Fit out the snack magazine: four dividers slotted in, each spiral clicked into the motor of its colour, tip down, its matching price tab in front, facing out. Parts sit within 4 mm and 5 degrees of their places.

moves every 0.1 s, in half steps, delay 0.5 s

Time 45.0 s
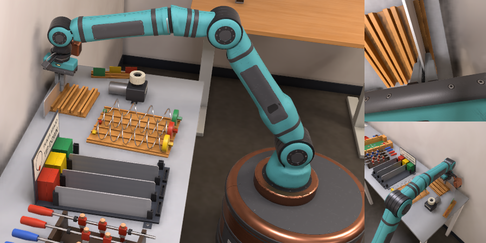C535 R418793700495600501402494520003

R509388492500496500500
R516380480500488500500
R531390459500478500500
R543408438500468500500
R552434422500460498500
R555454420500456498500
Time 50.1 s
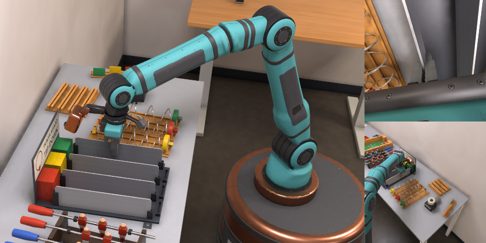C535 R476792611500600500489500401003

hold
hold
R502496502
hold
hold
hold
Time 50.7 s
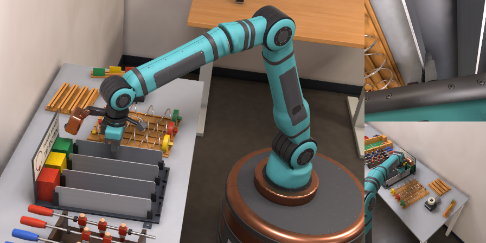C535 R476794611500600500489500401015

R502484502
R502466502
R502436502
R503410504500498500500
R506392509502494502500
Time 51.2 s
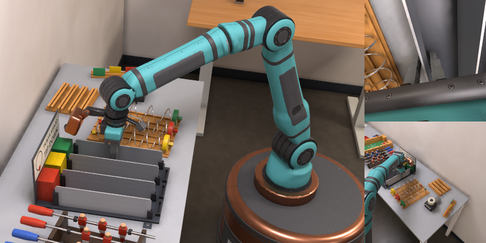C535 R476794611500600500489500401020

R510388518503486504500
R517404533505476507500
R522426547506468511500
R525452554507462515500
R526470558507460517500
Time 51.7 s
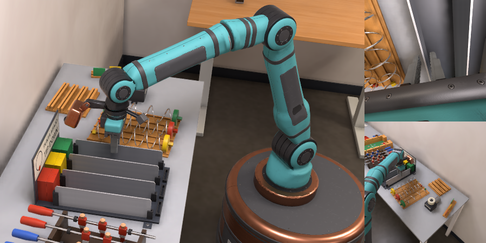C535 R476782611500600500490500401020

R524482558505458517500
R526488558505458517540
R526490558504458518540
R526490558504458518540
R526490558502458518520
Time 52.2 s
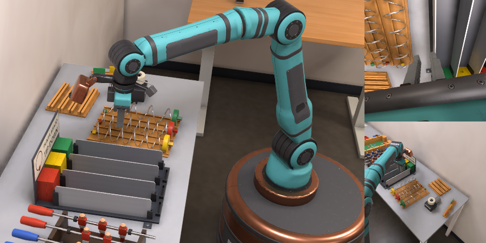C535 R479766618493600503508504400020

R527492556499458516500
R527492556497458517500
R527492556497458517500
R527490556495460517500
R529490555495460517500
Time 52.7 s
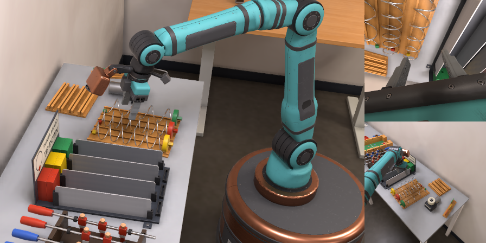C535 R485763631479598502539510409072

R529490555493460518500
R529490553493458518500
R529490555491458516500
R529490555491458514500
R531490555489458514500
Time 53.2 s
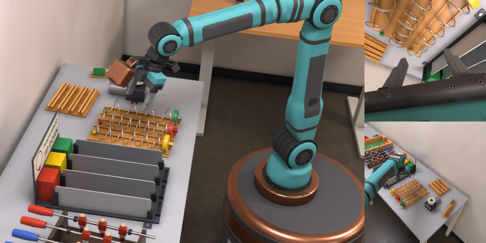C535 R490762644467594492565516426074

R533488555489458514500
R533488555486458513500
R533490555486460511500
R533492555485458509500
R535496554485458509500
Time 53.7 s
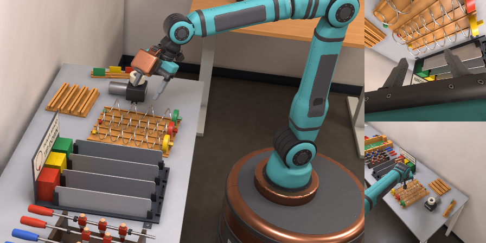C535 R496760656461588474583522449074

R537504554485458507500
R537520554485460505500
R532550549486464503500
R526574540488470502500
R519588525492480502500
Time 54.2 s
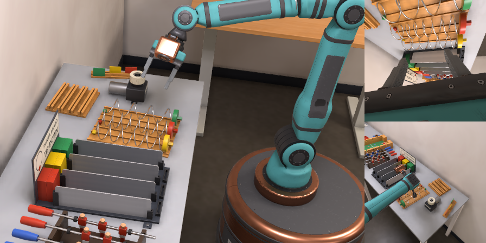C535 R504758669466580450594527479074

R511586512
R507568505
R504546501
R502522502
hold
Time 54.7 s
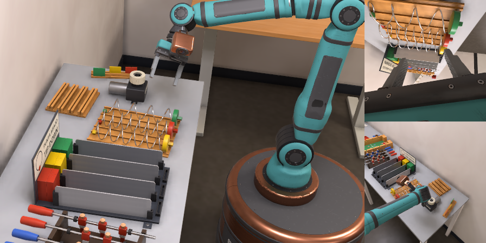C535 R511766679478572435595530501074

hold
R502498500
hold
hold
hold
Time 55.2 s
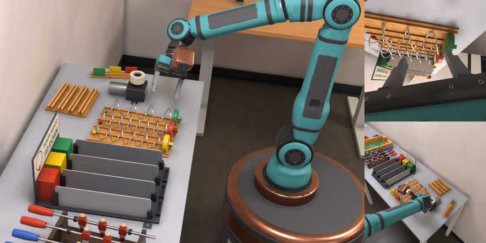C535 R512780681480571433595530504074

R499504496
R496514493
R491528487498500500500
R490538482
R490542480498498500500
R492540479
R493530483
R495518487
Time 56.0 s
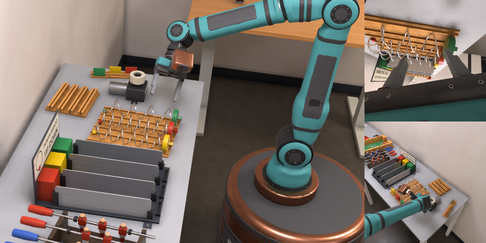C535 R511783680480571433595530504074

R498508492
hold
hold
R502498500500500500475
hold
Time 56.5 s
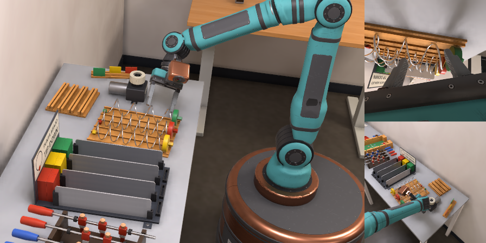C535 R509790676481571432595530504074

hold
hold
hold
hold
R502484502
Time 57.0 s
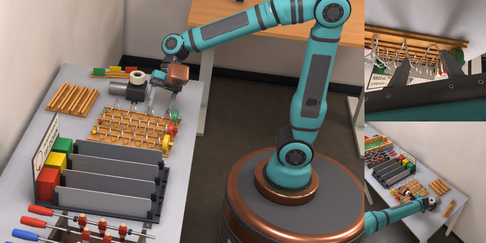C535 R508791675481571432595530504060

R502468502
R502434500
R500408498500502500500
R496390493502510500500
R489388488504518499500
R484404479508528498500
R478426472510536498500
R475452468512540498500
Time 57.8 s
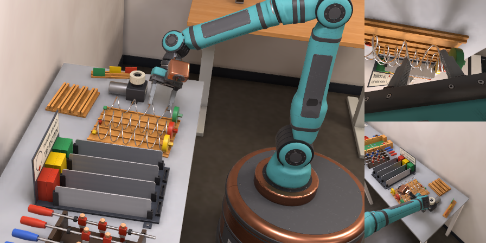C535 R508787675481571432595530505060

R473470467512542498500
R473484467512542498500
R473490467511544496500
R475490468511544496500
R477490468511544494500
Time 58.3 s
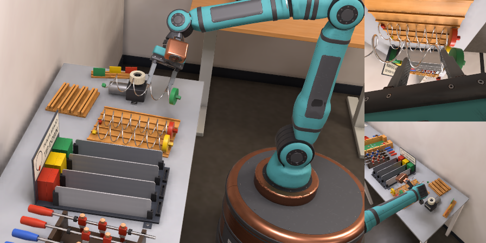C535 R505764671470575441595528488060

R479490467509544492500
R479490467508544490500
R479492467508544490500
R479492467508544490500
R480492469506544489500
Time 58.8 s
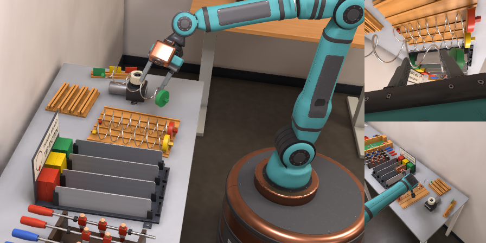C535 R499761665458581459588527462060

R480490469506542489500
R482490469504542489500
R483490467504544489500
R483490467504544487500
R484490469503544485500
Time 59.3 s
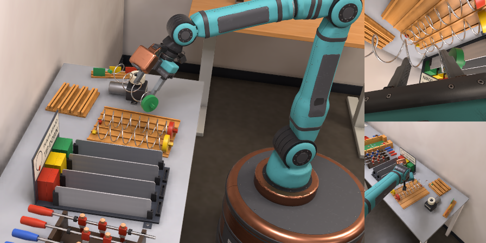C535 R494760657454587482573525436060

R484490469501544485500
R485490466500544488500
R485492466500542488500
R485490466498542488500
R485490466497542486500
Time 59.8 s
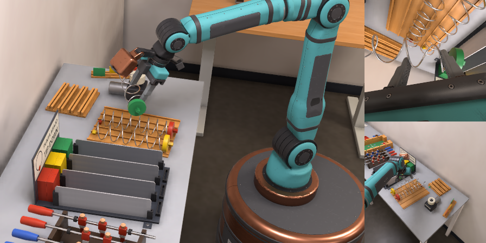C535 R489758650459591500549522416060

R485490464495544487500
R485490464495544487500
R485490464495544487500
R487490464494542489500
R486490462494542489500
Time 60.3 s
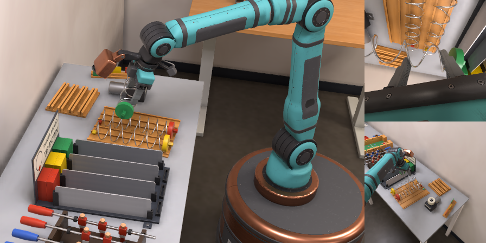C535 R485757642472595512520519404060

R486488462492544489500
R484490462492544489500
R484490462490544490500
R484490462490542492500
R484490462488542492500
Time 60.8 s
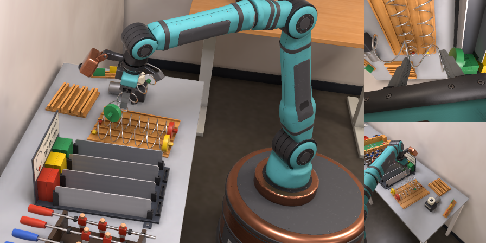C535 R481756633488598516485514402060

R484488462488544492500
R484488460488544492500
R482488461487544494500
R482490461487544496500
R482490461487544496500
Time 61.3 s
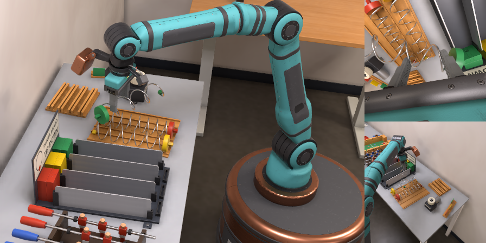C535 R477754625500599512456510411060

R482490461487542496500
R480496461487542498500
R482502463487542498500
R483516465488540500500
R483536467488536500500
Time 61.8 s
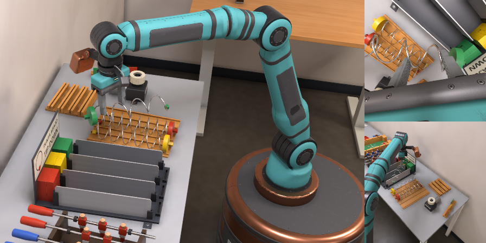C535 R473753616507600501429506430060

R486556470488532502500
R490576482492522502500
R496586489496514501500
R499590496
R502588500
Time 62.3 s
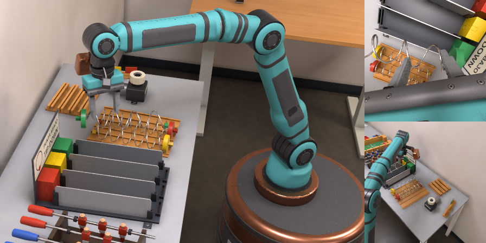C535 R468753607507599489410502457060

R502584502
R502578502
R502560502
R502540502
R502518502
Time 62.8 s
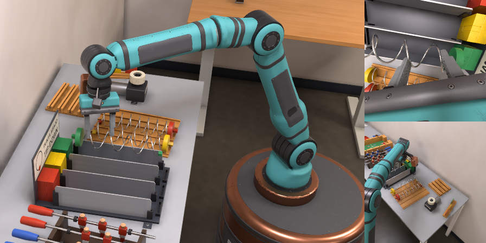C535 R465771602505598483404500472060

R502506502
hold
hold
hold
R500496502
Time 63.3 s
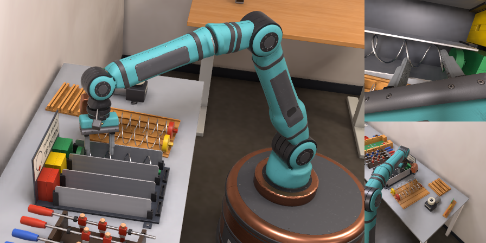C535 R465788602505598483404500472060

R496498503
R495500503
R493500504
R491498504
R491496504
R490496502
R490496502
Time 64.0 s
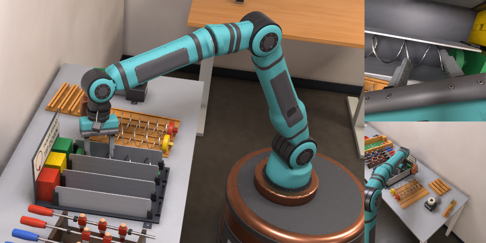C535 R465789602505598483404500472060

R490496502
R491496504
R491496504
R490496502
R490496502
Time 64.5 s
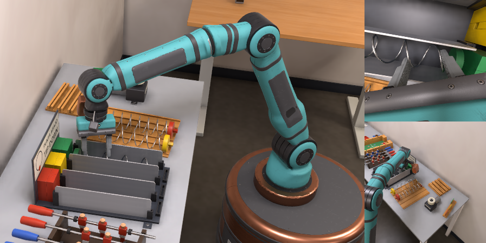C535 R463789603505598483404500472060

R490498502
R490498502
R490498502
hold
hold
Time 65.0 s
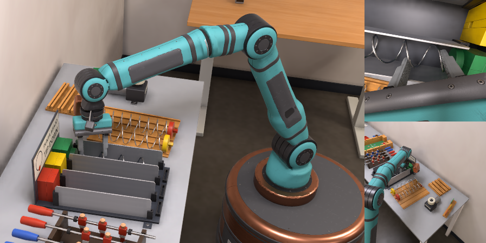C535 R460789603505598483404500473060

hold
R494498501
R498496500
R502496500
R504496501
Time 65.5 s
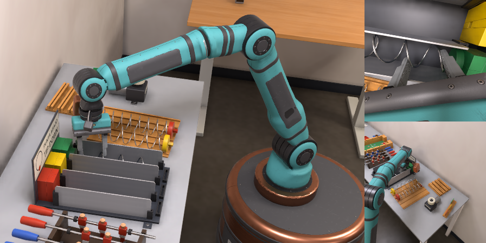C535 R460789603506598483404501473060

R504496501
R502496502499500504511
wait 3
R504498501500500500500
hold
R502496502
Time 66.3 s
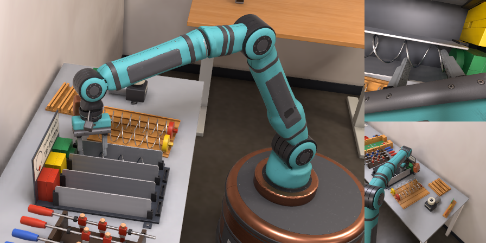C535 R460789603506598483404501473070

hold
hold
hold
R502484500
R502466502
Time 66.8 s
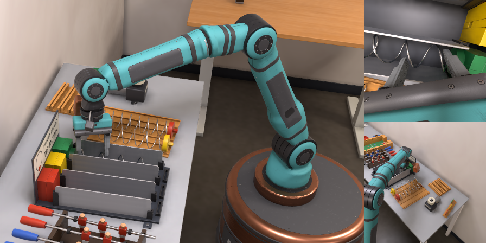C535 R460789603505598483404500473071

R504434501
R509408506504502501500
R524402518513504502500
R541412531521506502500
R558444548531510500500
R572474557538512498500
R580502564543512500500
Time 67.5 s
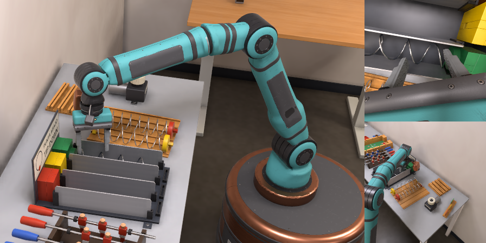C535 R460782603505598483404500473071

R584518565545514499485
R585528567544514497500
R584530565544516497500
R575530559540514496500
R565524548534512495500
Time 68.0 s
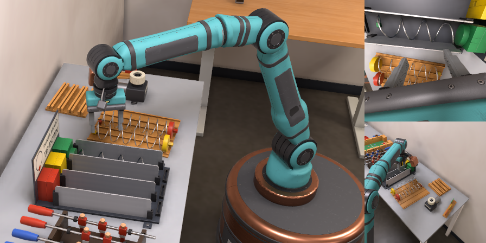C535 R471768612504600503402504480071

R548518537526508497500
R533512524518506496500
R519504513
hold
hold
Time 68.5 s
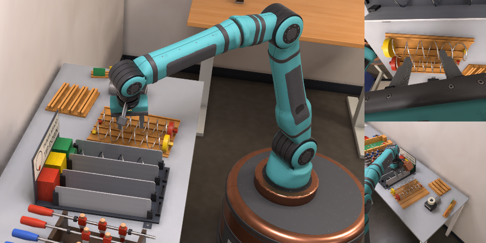C535 R490775627508593536401510494056

hold
R503506504
R505516505
R506532511498500502500
R509542513496500503500
R507548515
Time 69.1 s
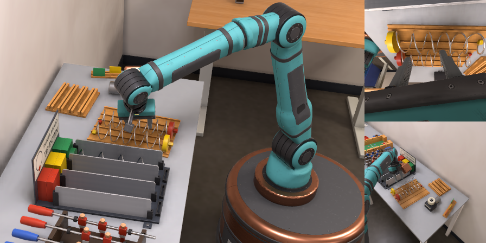C535 R494777630510590543401512498056

R507544515498500500500
R507534513
R506522509
hold
R503502504
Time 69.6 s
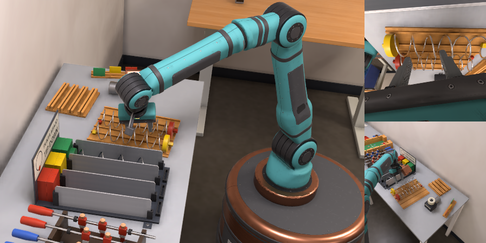C535 R495782631510590542401512498056

hold
R502498502500500500475
hold
hold
hold
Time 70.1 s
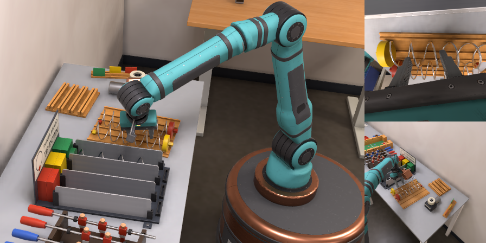C535 R495789633510590542401512497056

hold
hold
R500482502
R500466502
R502432502
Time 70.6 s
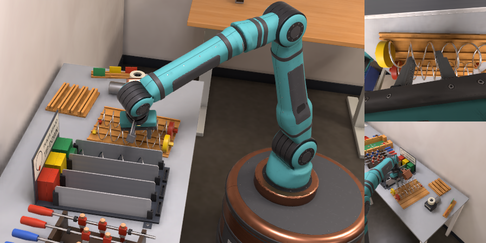C535 R495790633510590542401512497043

R502404500
R502384498498496500500
R499378496498490500500
R494392491498480500500
R491410485496470501500
R488438480494460499500
R486458478494456499500
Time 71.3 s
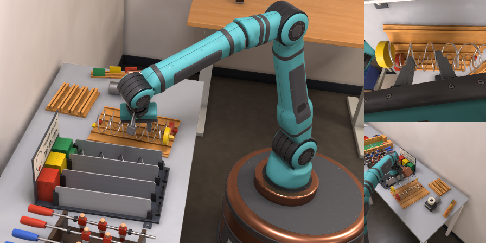C535 R495780633509590542401511497043

R485478476494454499500
R485488476492456500500
R487494476492456500500
R487494476491454498500
R487496474493454497500
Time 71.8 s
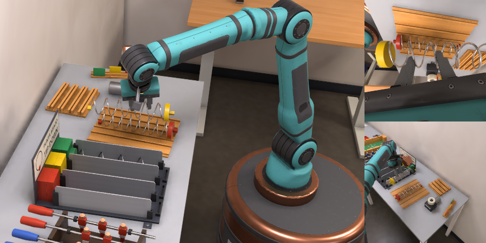C535 R493758630501592540404511476043

R487496474493454497500
R487496476493456497500
R487494476493456497500
R487494476493454497500
R489494474495454495500
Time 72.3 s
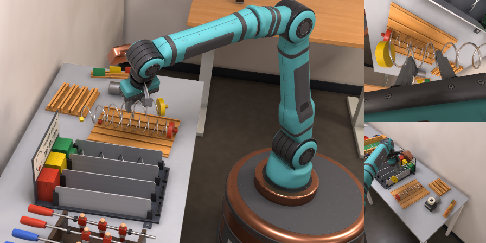C535 R490756625490594533416510446043

R489494476495454495500
R489494476495456495500
R489494476495456495500
R489494476497456495500
R489496476497454495500
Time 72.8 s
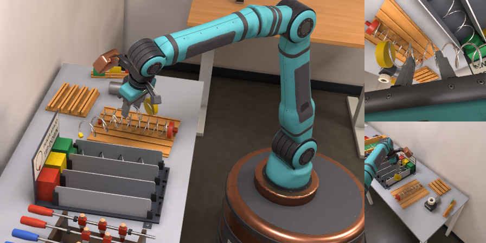C535 R486756619482596524441509420043

R491496475497454495500
R491494475497454495500
R491494475498456492500
R491494475498456492500
R491494475498456492500
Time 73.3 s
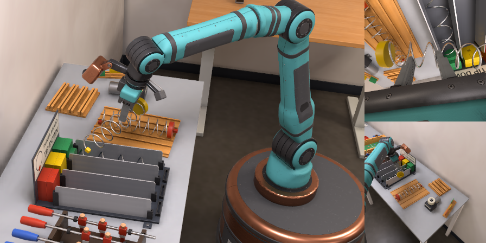C535 R483755613480597513477508403043

R491494477499454494500
R491494477499454494500
R491496477501454494500
R491494477501456494500
R491494477503456493500
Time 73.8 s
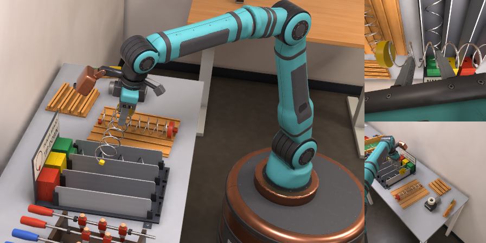C535 R480755607482598505510507401043

R491494477503456493500
R491494477503456493500
R492494479503454493500
R492494479503454493500
R491494477503454493500
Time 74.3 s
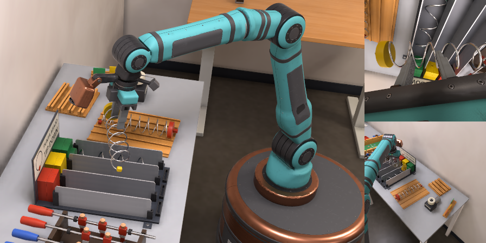C535 R478755602487599499545505411043

R492494479505456495500
R490496480505456495500
R490494480505456495500
R490494480505454495500
R490494480505454497500
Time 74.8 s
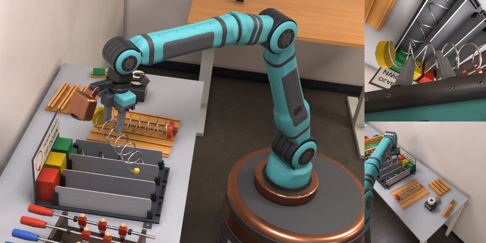C535 R475755596493600497573503432043

R492496479505456497500
R490500480508456498500
R490508482508458498500
R490524482506458499500
R493540483506462499500
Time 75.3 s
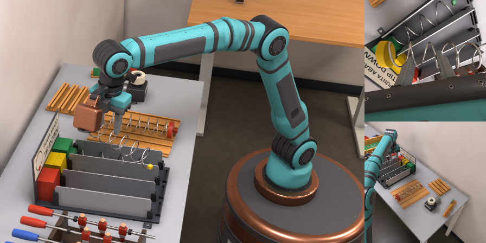C535 R472754591499600500594501466043

R495560487504470499500
R496578491504478499500
R497590496502488500500
R500592498
R502586500
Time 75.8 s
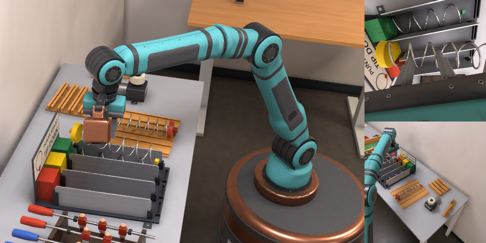C535 R469757586500600505600500500043

R502578502
R502560502
R502542502
hold
R502504502
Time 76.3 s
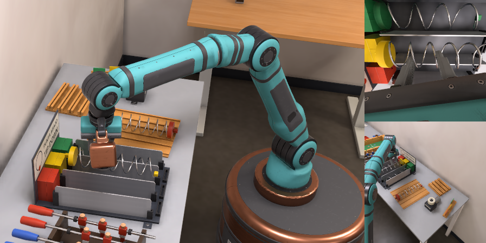C535 R468774584500600507599499513043

hold
hold
R500496500
R496498501500498502500
R492498502
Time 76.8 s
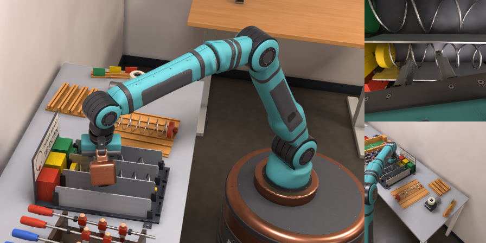C535 R468788584500600507599500513043

R490498502
R488496502
R488496502
R488496502
R488496502
R488496502
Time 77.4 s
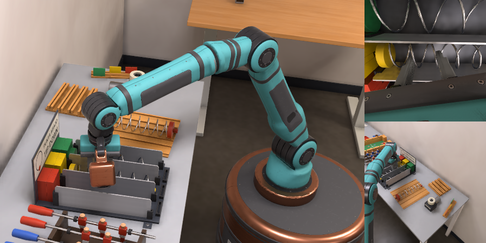C535 R467789584499600507599500513043

R488496502
R488496502
R490496502
R490496502
hold
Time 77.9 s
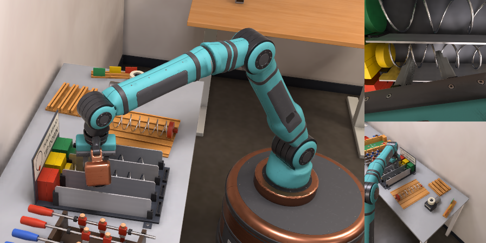C535 R464789585499600507599500513043

hold
hold
R488498502
R486498503
hold
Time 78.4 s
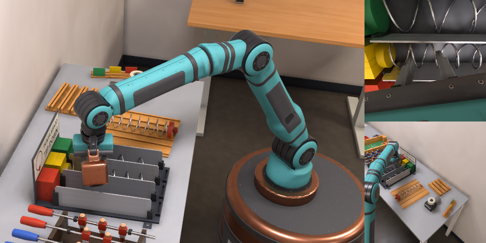C535 R463788585501600507599498513043

hold
R492496500
R496496501
R500496500
R504496501
hold
R502496502498500502511
R502496502
